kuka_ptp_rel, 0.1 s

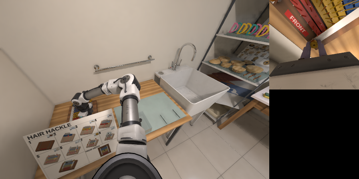R joints 14 99 -114 95 97 -65 4, 697 264 826, 0 1 -100, 96 -26 0, 24. Torso joints 673. Base. Camera 253 -15 1472, 74 -14 -66, -18 -98 0

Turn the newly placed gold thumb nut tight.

PTP_REL {A1 -0.32, A2 0.50, A3 -0.71, A4 0.07, A5 0.44, A6 0.71, A7 12.37}
GRIP(0.2)
SET_torso({t1 1.2})
